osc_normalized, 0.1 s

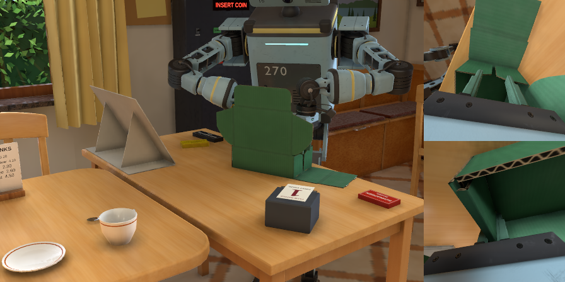R 429 -102 32, 36 -9 -93, 24 97 0, 9. L 463 138 90, 1 -1 -100, 97 -24 1, 50. Base. Camera 2043 402 541, -90 -34 -26, -35 94 -1

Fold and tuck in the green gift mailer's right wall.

[0.000, 0.000, -0.014, -0.001, 0.000, 0.003, 0.84, 0.000, 0.000, 0.000, 0.000, 0.000, 0.000, 0.07, 0.000, 0.000, 0.000]
